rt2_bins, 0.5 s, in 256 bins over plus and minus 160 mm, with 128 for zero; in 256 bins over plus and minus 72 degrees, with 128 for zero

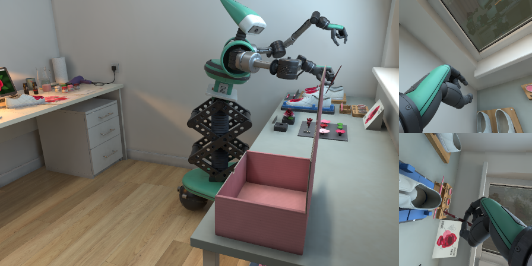R 598 -136 156, 53 -60 -61, 78 62 7, 0, tips 18 35 106, 20 52 108, 7 45 64, -10 43 57, -22 42 51. L 699 126 365, 35 0 -94, -94 1 -35, 13, tips 15 -27 124, 15 -67 125, 6 -43 74, -10 -40 66, -21 -39 60. Base. Camera 51 -1978 519, -10 94 -34, 99 10 -2

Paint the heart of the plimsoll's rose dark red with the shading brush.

0 42 181 119 109 139 162 255 129 129 128 128 126 127 128 128 128 128 128 128 128 128 128 128 128 128 128 128 128 219 128 128 128 128 128 128 128 128 128 128 128 128 128 128 128 128 128 128
